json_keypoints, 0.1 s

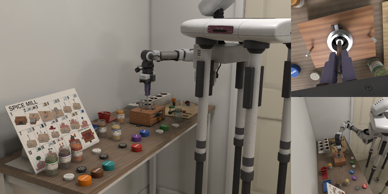R 586 111 174, 1 0 -100, 36 -93 0, 10. Base. Camera -942 1361 620, 76 -61 -23, -63 -78 0
{"arm": {"points": [584.9, 111.6, 294.2, 580.6, 125.2, 174.2, 591.3, 97.7, 174.3]}, "base": [0.0, 0.0, 0.000]}

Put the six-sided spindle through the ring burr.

{"arm": {"points": [585.8, 110.9, 294.2, 578.9, 129.8, 174.3, 593.2, 93.0, 174.2]}}
